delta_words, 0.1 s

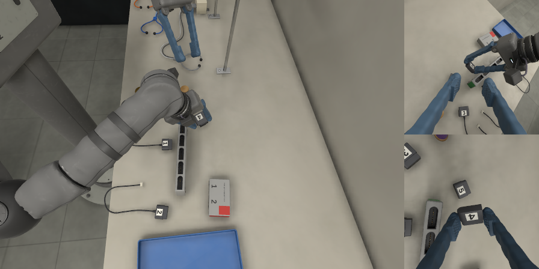R 18 589 359, 35 89 30, 85 -44 29, 39. L -21 434 477, 30 73 -62, -74 -23 -63, 38. Camera 1499, 4 89 46, 100 -4 0

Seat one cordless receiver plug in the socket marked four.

R left 5 up 12 away 8 tipaway 8 cw 9 tipleft 1 close 10 L right 0 tipnear 1 ccw 3 tipleft 3
